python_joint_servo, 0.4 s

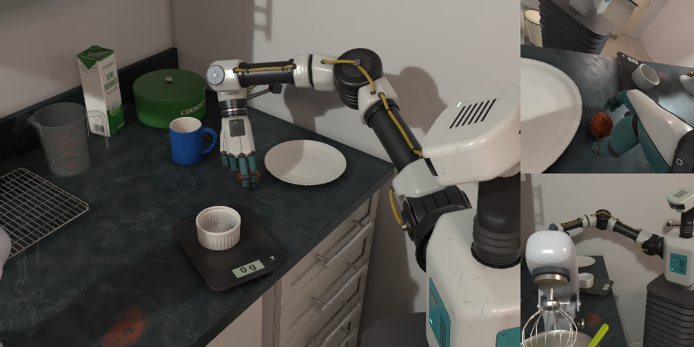R joints -10 114 69 148 -95 -109, 349 -571 26, -9 -7 -99, 0 100 -7, 70, tips 15 5 124, 24 89 125, 7 91 125, -10 40 66, -21 39 60. Torso joints 210. Camera 442 571 817, -9 -82 -57, -99 10 1
arm.servo_j([-0.176, 1.990, 1.209, 2.590, -1.661, -1.894])
arm.gripper.move(0.070)
arm.move_thumb(0.015, 0.005, 0.124)
arm.move_index(0.024, 0.089, 0.125)
arm.move_middle(0.007, 0.091, 0.125)
arm.move_ring(-0.010, 0.040, 0.066)
arm.move_little(-0.021, 0.039, 0.060)
torso.move(0.210)

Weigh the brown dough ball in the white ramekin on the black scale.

arm.servo_j([-0.167, 1.978, 1.217, 2.576, -1.658, -1.890])
arm.gripper.move(0.069)
arm.move_thumb(0.015, 0.004, 0.124)
arm.move_index(0.024, 0.088, 0.125)
arm.move_middle(0.007, 0.089, 0.125)
